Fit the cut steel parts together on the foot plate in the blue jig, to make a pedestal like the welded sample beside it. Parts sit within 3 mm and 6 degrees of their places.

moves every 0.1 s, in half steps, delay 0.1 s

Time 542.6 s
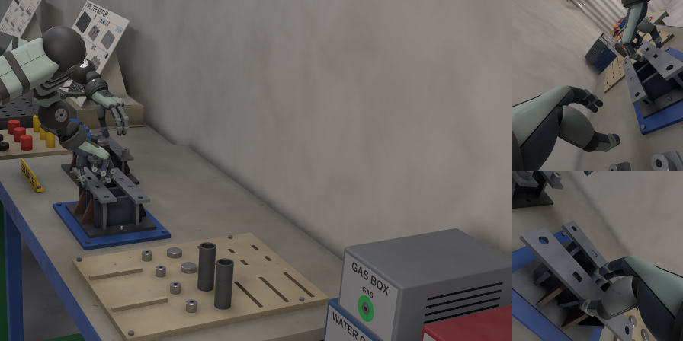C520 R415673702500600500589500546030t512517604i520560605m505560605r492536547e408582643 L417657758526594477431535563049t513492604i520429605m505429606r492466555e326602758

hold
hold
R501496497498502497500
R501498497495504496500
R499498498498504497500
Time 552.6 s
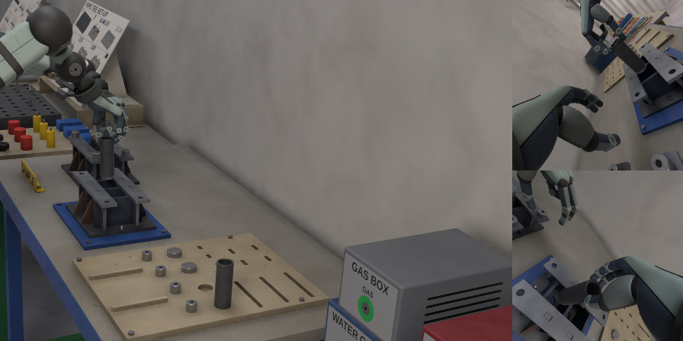C520 R420649714496600498589505546026t512521607i520560605m502559604r492534555e401572644 L417657758526594477431535563049t513492604i520429605m505429606r492466555e326602758

hold
hold
R500498496
R500498493
R500498493
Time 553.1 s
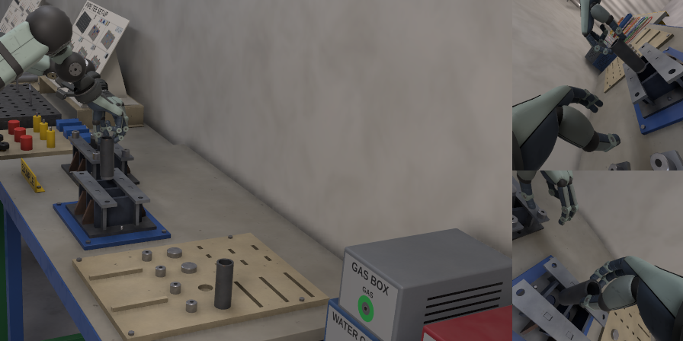C520 R420649714496600498589505546026t512521607i520560605m502559604r492534555e401572643 L417657758526594477431535563049t513492604i520429605m505429606r492466555e326602758

hold
hold
hold
hold
hold
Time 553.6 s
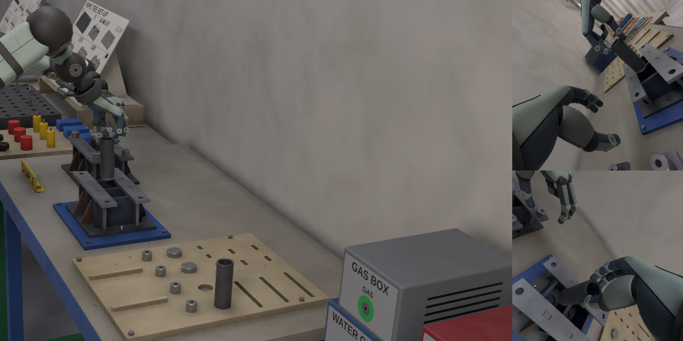C520 R420649714496600498589505546026t512521607i520560605m502559604r492534555e402572643 L417657758526594477431535563049t513492604i520429605m505429606r492466555e326602758

R498498497501500502500
R496502498503500505500
R496510498
R501520497
R504536495503500505500
